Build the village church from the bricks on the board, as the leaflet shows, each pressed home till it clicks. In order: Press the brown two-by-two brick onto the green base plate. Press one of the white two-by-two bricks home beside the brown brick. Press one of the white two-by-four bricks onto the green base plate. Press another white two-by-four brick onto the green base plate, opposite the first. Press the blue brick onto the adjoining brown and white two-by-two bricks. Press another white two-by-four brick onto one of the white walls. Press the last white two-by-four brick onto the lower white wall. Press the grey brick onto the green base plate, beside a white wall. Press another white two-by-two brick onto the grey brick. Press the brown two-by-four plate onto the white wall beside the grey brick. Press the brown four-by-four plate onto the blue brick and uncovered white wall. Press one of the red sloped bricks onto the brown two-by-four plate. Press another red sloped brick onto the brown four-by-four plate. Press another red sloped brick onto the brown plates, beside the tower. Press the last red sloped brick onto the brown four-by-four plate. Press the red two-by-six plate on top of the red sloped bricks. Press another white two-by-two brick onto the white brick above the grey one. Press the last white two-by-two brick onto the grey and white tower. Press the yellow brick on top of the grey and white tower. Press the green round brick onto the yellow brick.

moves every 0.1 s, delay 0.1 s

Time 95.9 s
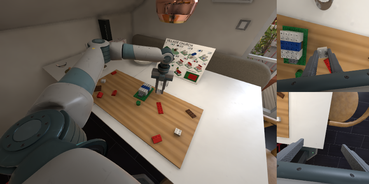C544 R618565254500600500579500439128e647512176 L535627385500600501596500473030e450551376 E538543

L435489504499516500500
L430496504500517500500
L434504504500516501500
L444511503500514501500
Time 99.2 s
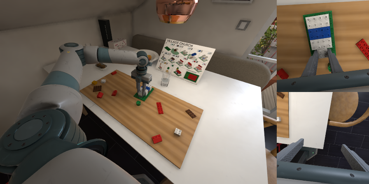C544 R618565254500600500579500439128e647513176 L503634388500600500585500448030e421555371 E538543

hold
hold
L499500499500500500510
hold
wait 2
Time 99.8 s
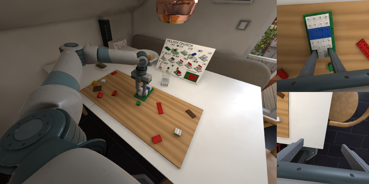C544 R618565254500600500579500439128e647513176 L503635388500600500585500448040e421555371 E538543

L500496499
L500491499
L503480498500501500500
L507467496
L519462490500504500500
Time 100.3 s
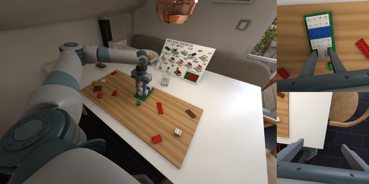C544 R618565254500600500579500439128e647513176 L503633387500600500585500448040e421554371 E538543

L534466482500507500500e533485509
L549477475500510500503e548488512
L560487470500512500500e559490512
L565495468500513500507e564494511
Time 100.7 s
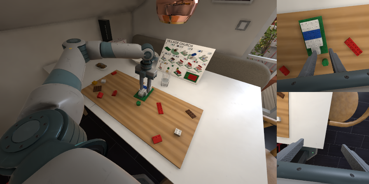C544 R618565254500600500579500439128e647513176 L512623384500600500582500443040e428550373 E538543

L566499467500513500500
L566501467500513500507
L566505466500513500500
L566507466500514500504
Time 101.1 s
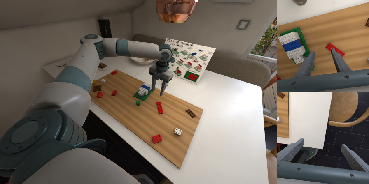C544 R618564254500600500579500439128e647512176 L532621374499600500573500432054e448548376 E538543

L567508467500514499500e571504495
L566510467500513499504
L566512467500513499500
L565514467500513499500
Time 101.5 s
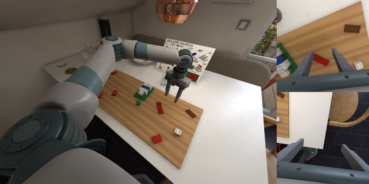C544 R618565254500600500579500439128e647512176 L556624363499600500561500421062e475550375 E538543

L564515467500513499500
L558519470500512499500e563513479
L549524475500510499500
L535525482501507499500
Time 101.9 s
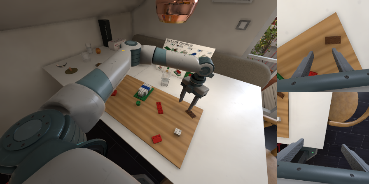C544 R618565254500600500579500439128e647512176 L576630353499600500549500413062e495554369 E538543

L520522490
L508516495500502499500
L502509499500501499500
hold
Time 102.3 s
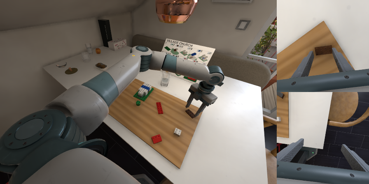C544 R618565254500600500579500439128e646512176 L583636350499600500545501411062e501557366 E538543

hold
hold
L499499499
hold
L499500499
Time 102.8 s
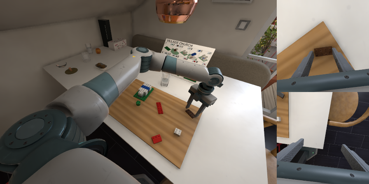C544 R618565254500600500579500439128e647512176 L583638350500600500545500411062e501558366 E538543

L499504499
L499507498
L499509499
L499507499
hold
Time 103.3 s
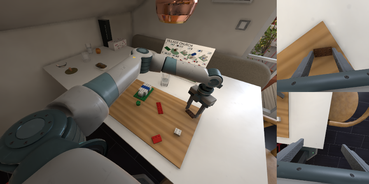C544 R618565254500600500579500439128e647512176 L583640350500600500545500411062e501560366 E538543

hold
hold
L499499500500500500460
L499499500500500500460
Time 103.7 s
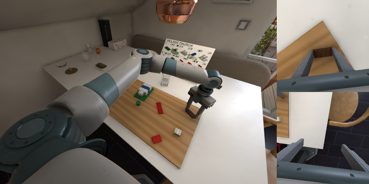C544 R618565254500600500579500439128e647512176 L583641350500600500545500411061e501560366 E538543

L498499500500500500460
L498499499500500500490
L498496500500500500490
L499491500500500500490
L496481502
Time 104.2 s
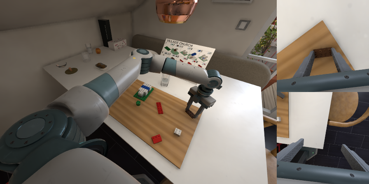C544 R618565254500600500579500439128e647512176 L583640350500600500545500411057e501559366 E538543

L490468505500498500500
Re501501502 L479462512500496500500e479477510
L465463520500493500500e464478515
L453469528500490500500e451479518
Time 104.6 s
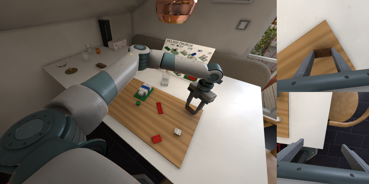C544 R618565254500600500579500439128e646513176 L578630353500600501548501412057e495553369 E538543

L444476533499488500500
L440481536499487500500
L438484537499487500500
L437486537500487500500
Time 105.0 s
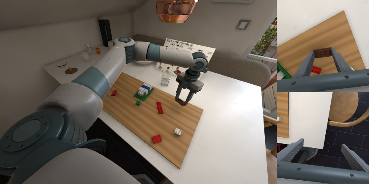C544 R618565254500600500579500439128e647512176 L563624362500600500558500418057e482549373 E538543

L436488537500487501500e438493508
L436490537500487501500
L436492538500487501500
L437494538500487501500
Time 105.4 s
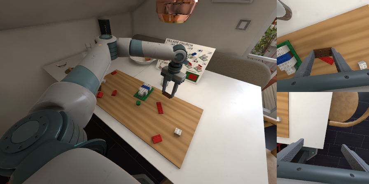C544 R618564254500600500579500439128e647513176 L541620375500600500570500428057e456547376 E538543

L436496538500487500500
L437498537500487500500e444502495
L437499537500487500500e446502493
L442504534500488501500e453503492
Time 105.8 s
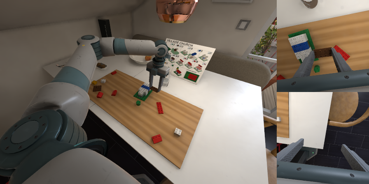C544 R618565254500600500579500439128e647513176 L524619385500600499578499438057e442548375 E538543

L450512529501490501500e461505492
L463517521501492501500
L478517513
L489513506
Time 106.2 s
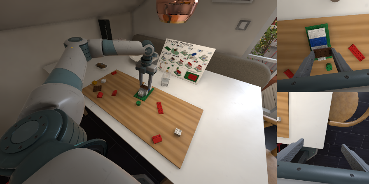C544 R618565254500600500579500439128e647513176 L509623394500600500585500447057e427550372 E538543

hold
hold
hold
hold
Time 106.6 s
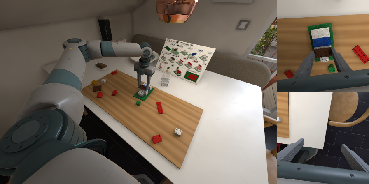C544 R618565254500600500579500439128e647513176 L507626395499600500585500448057e426551372 E538543

L500502499
L501504500
L501505500
L501505500
L500504500
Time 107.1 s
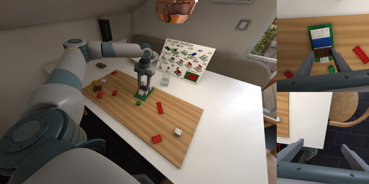C544 R618565254500600500579500439128e647513176 L508627395499600500585501447057e426551372 E538543

L500503500
L500502500
L500502499
L500503499
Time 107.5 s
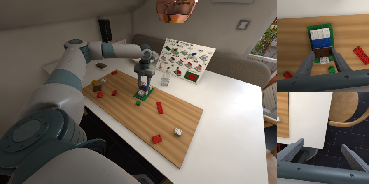C544 R618565254500600500579500439128e647513176 L508628395499600500585500447057e427552372 E538543

L500505499
L500512499
L500518499
L499519499
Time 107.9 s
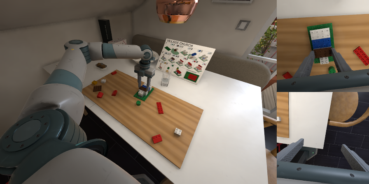C544 R618565254500600500579500439128e647513176 L508629396499600501585501448057e427553373 E538543

L499516499
L499509499
L499502499
L499500499
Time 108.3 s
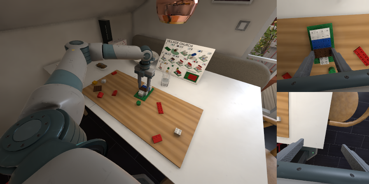C544 R618565254500600500579500439128e647513177 L508629396500600501585500447057e427553373 E538543

hold
hold
hold
hold
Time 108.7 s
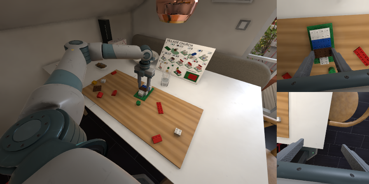C544 R618565254500600500579500439128e647513176 L508629395500600500585500448057e427553373 E538543

hold
L499500499500500500510
L499500499500500500508
hold
hold
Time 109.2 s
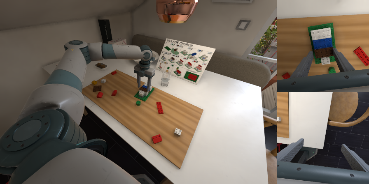C544 R618565254500600500579500439128e647513176 L508629395500600500585500447065e426553373 E538543

L499499499
L499495499
L497489499500499500500
L491477501500498500500
L480469503500495500500
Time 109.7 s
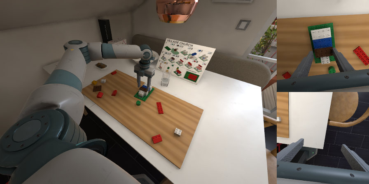C544 R618565254500600500579500439128e647513176 L507627395500600500586500448065e426552372 E538543

L464471505500491500500
L448479507500488500500e458493485
L437489509500485500500e449498480
L431494510500484500500e448499477
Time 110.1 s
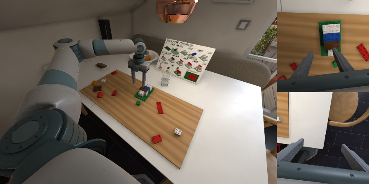C544 R618565254500600500579500439128e647513176 L494620397500600500591500458065e414550368 E538543

L429499510500484500500
L429500510500484500500
L429502510500483500500
L429503510500483501500
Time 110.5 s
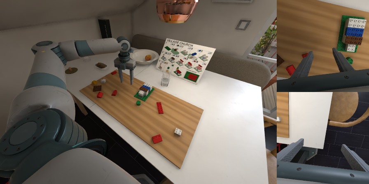C544 R618564254500600500579500439128e647513176 L472619401501600500597499475065e397551359 E538543

L429505510500483501500
L429506510500484501500
L430507510500484500500
L430508510500484500500
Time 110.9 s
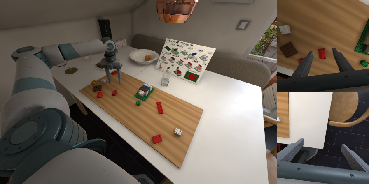C544 R618564254500600500579500439128e647512176 L450621404500600500600500492065e384553349 E538543

L430509510500483500500
L431511509500484501500
L434515509500484501500
L440519508500486501500
